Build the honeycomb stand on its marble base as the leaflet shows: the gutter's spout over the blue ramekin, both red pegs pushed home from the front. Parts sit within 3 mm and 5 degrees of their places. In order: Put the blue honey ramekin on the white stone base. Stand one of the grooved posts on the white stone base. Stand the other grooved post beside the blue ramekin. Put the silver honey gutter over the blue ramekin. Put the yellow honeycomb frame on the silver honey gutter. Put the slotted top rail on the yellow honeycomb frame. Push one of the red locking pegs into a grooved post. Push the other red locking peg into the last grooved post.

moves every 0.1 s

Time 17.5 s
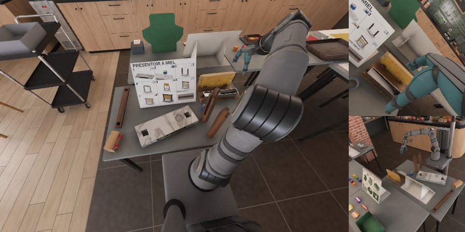C558 R574583374500600500485500599081t513490603i518589604m503590605e540546283

hold
R500498501
R500491501e500491500
R500482500e500482500
R500473500e500475500
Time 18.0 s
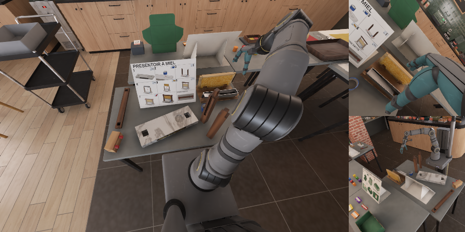C558 R574583374500600500485500599081t513490603i518589604m503590605e540546283

R500468500e500473501
R500468501e500473501
R500470501e500473501
R501473501e500473500
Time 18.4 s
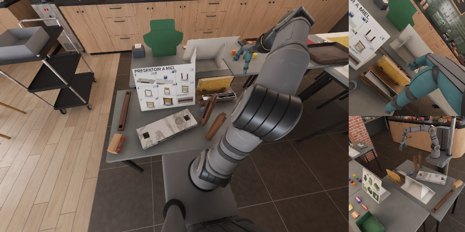C558 R574581374500600500485500599081t513490603i518589604m503590605e540546283

R501475500e500473500
R500479500e500473499
Re500480499
R500494501
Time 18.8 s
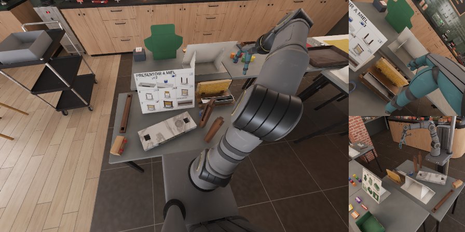C558 R574583374500600500485500599081t513490603i518589604m503590605e540546283

hold
hold
hold
B499499500
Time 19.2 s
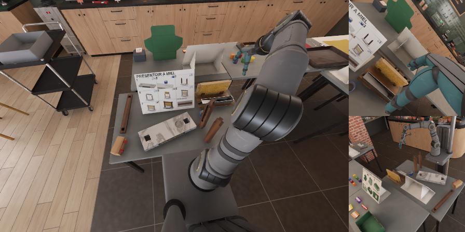C558 R574583374500600500485500599081t513490603i518589604m503590605e540546283

B493494500
B482484500
B471474500
B465468500
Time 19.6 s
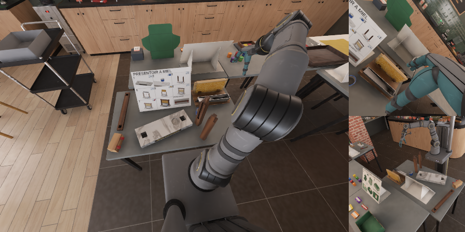C558 R574583374500600500485500599081t513490603i518589604m503590605e538546284

B464468499
B470473499
B481482500
hold
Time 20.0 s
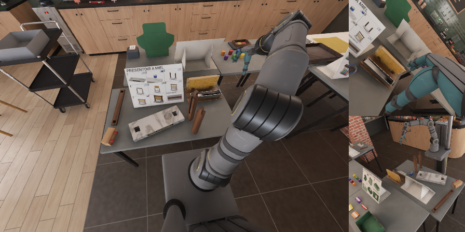C558 R574583374500600500485500599081t513490603i518589604m503590605e539546284

hold
hold
hold
hold
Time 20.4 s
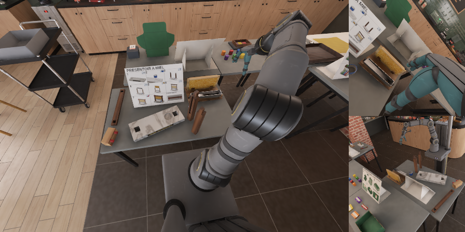C558 R574583374500600500485500599081t513490603i518589604m503590605e540546283

hold
hold
R494512503500496500500t500504501i500496501m500496500
R488525506500491500500m500495500
R481541510500486500500t500504501i500495501m500495500
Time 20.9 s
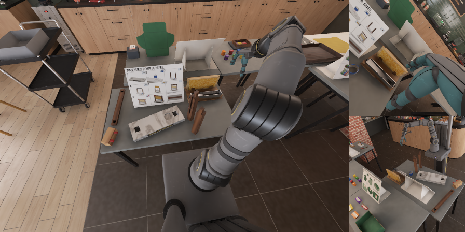C558 R572588375500600500479500598080t513493604i518585605m503586605e540546283

R476551512500483500500t500505501m500499500
R474558513500481500500t500511501i500494501m500498500
R473560513500480500500t500501500i500500499m500499500
R472561514500479500500i500501500
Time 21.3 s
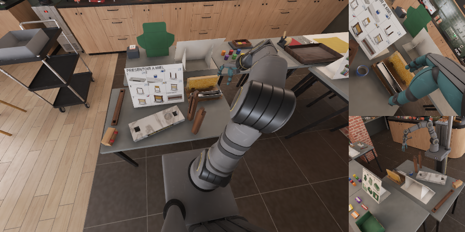C558 R563606379500600500459500591071t513499605i518581606m503584605e541548287

R472560514500479500500
R471560514500479500500
R472560513500480500500
R471561513500480501500
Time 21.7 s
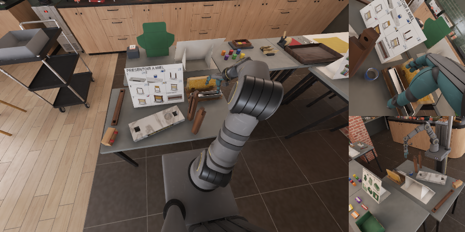C558 R554626383500600500438501579076t513496605i518584606m503584605e543551296

R472560513501480501500
R472561513501479501500
R472560513501479500500
R472560513500479500500
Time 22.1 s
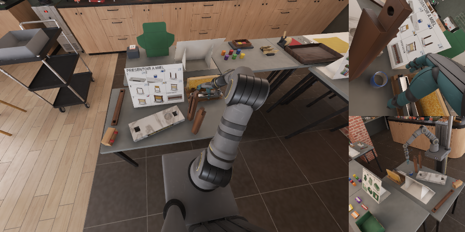C558 R545646387500600500422500562076t513495605i518584606m503584605e547559308

R472560513500480500500
R472560513500480500500
R473558513501481500500
R479550510501485500500
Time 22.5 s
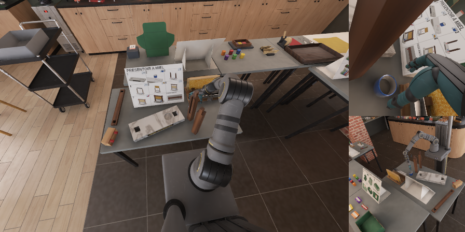C558 R536666391500600500410500543076t513495605i518584606m503584605e549572320

R486540507501490500500
R493525503
R496513501
hold
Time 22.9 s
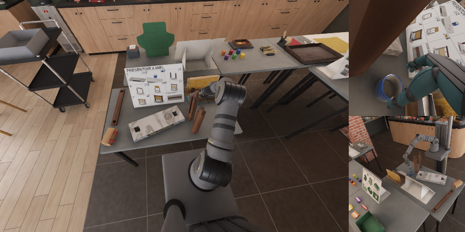C558 R533674393500600500407500537076t513495605i518584606m503584605e549580325

hold
hold
hold
R502508500t500502500i500498500
R503516499t500510501i500495501m500496500
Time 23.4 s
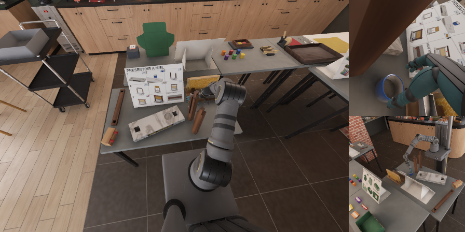C558 R533676393500600500407500537074t513496605i518582606m503584605e549580325

R503524499t500502500i500499500m500498500
R502526500500499500500t500506501i500497500m500498500
R501525500t501517500i500489501m500494500
R500522500t500499500i500500499m500499500
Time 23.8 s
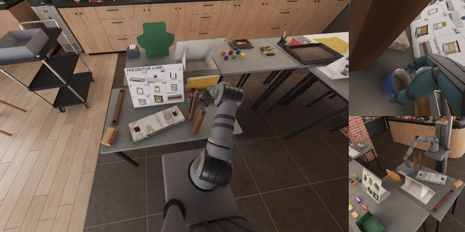C558 R534684392500600500407500536057t513508606i518575607m504579605e550585327

R500515500t500507500i500497500m500496500
Rt499489499i500505499m500502500
Rt500492499
Rt500492499
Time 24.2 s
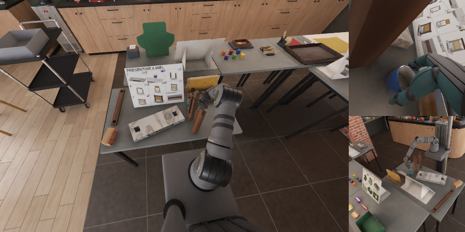C558 R533687392500600500407500536067t513500605i518579606m504580605e551588328

hold
hold
Rt500504500i500496500m500495500
R499499500
Rt500504500m500495500
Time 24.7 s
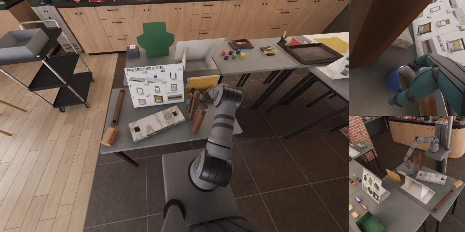C558 R533687392500600500407500536062t513502605i518577606m504576605e551588328

Rt500504500i500496500m500495500
Rt500504500i500496500m500495500
Rt500504500i500496500m500495500
Rt500504500i500496500m500495500
Rt500499500i500496500m500501500
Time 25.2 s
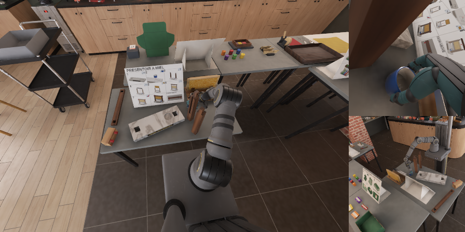C558 R533687392500600500407500536054t513505605i518572606m503572605e551588328

Ri500496500m500501500
Rt500504500i500499500m500498500
Rt500512500i500496500m500495500
Rt501519499i500492499m500493499
Ri500491499
Rt501517498i500490499m500493499
hold
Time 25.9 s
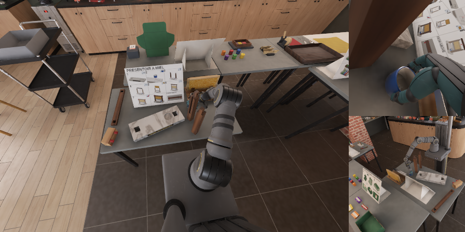C558 R533687392500600500407500536051t513507605i518570605m503571605e551588328

R500498499i499490499
R500486499
R500472500
R501454500
